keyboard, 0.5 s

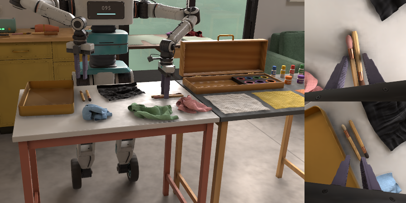R -336 497 1679, 0 100 0, 95 0 -32, 27. L 85 602 1737, 0 100 0, -28 0 96, 40. Base. Camera 618, 1 35 94, 100 -3 0

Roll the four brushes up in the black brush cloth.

R> w1 e2 L> a1 r39 w1
